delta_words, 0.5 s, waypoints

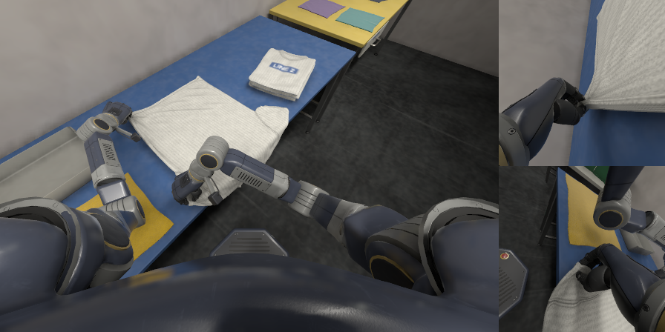R -190 555 166, 0 100 -1, -94 0 -34, 0, tips 17 46 121, 22 62 127, 3 58 126, -13 52 122, -28 53 110. L -548 558 532, -47 79 39, -27 29 -92, 0, tips 15 -50 120, 20 -61 126, 3 -55 124, -13 -51 122, -27 -52 109. Base. Head 0 62. Camera 602, 0 88 47, 100 0 0

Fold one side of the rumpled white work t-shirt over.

R left 7 down 15 near 9 tipaway 0t504532479i497470486m502487493r500500500l500500500 L left 7 down 7 near 7 tipaway 0t506471481i499528487m502511494r500500500l500500500 B500500500 E500499
